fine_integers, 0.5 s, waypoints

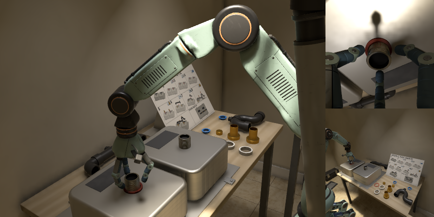R 431 238 165, 1 1 -100, 81 59 1, 62, tips 0 -39 146, 34 20 147, -34 20 147. Base. Camera -203 742 725, 64 -66 -39, -73 -68 -5
43065,23795,16487,14182,28009,186,6207,0,-3900,14650,3373,1951,14686,-3386,1962,14656,0,0,0

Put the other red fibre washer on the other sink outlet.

43180,16444,23462,12751,28682,125,7379,0,-4501,14650,3874,2251,14686,-3888,2261,14656,4,18,0
